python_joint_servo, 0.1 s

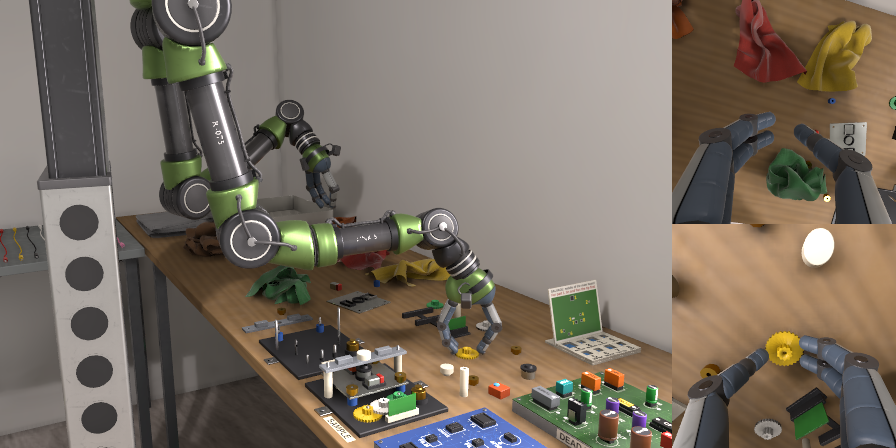R joints 4 5 88 -19 -58 -149, 555 -285 820, -1 1 -100, -87 50 1, 33, tips 0 -26 145, 12 25 147, -12 25 146. L joints 22 -2 126 45 -106 99, 467 289 1005, 27 5 -96, 29 -96 3, 20, tips 0 20 146, 12 -18 147, -12 -18 147. Torso joints 690. Base. Camera -59 -1327 1330, 31 92 -22, 95 -32 -2
right.servo_j([0.075, 0.091, 1.540, -0.325, -1.020, -2.607])
right.gripper.move(0.033)
right.move_thumb(0.000, -0.026, 0.145)
right.move_index(0.012, 0.025, 0.147)
right.move_middle(-0.012, 0.025, 0.146)
left.servo_j([0.389, -0.036, 2.205, 0.793, -1.857, 1.732])
left.gripper.move(0.020)
left.move_thumb(0.000, 0.020, 0.146)
left.move_index(0.012, -0.018, 0.147)
left.move_middle(-0.012, -0.018, 0.147)
torso.move(0.690)
base.move(0.000, 0.000, 0.000)

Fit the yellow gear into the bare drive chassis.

right.servo_j([0.075, 0.090, 1.533, -0.328, -1.011, -2.603])
right.gripper.move(0.025)
right.move_thumb(0.000, -0.021, 0.145)
right.move_index(0.012, 0.020, 0.147)
right.move_middle(-0.012, 0.020, 0.146)
left.move_thumb(0.000, 0.019, 0.146)
